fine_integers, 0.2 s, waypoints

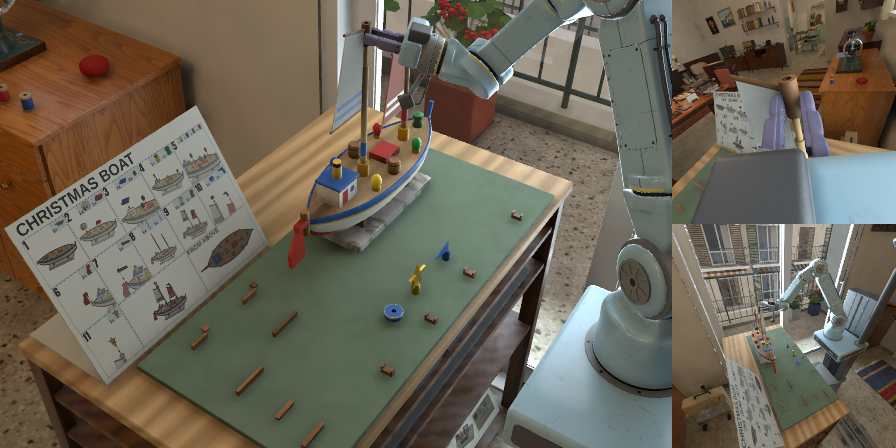R 635 -114 408, 91 37 18, 38 -93 0, 15. Base. Camera -31 942 1054, 44 -62 -65, -82 -57 0
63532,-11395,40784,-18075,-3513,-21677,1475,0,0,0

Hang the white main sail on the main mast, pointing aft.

63532,-11395,40256,-18076,-3512,-21676,774,0,-4,0
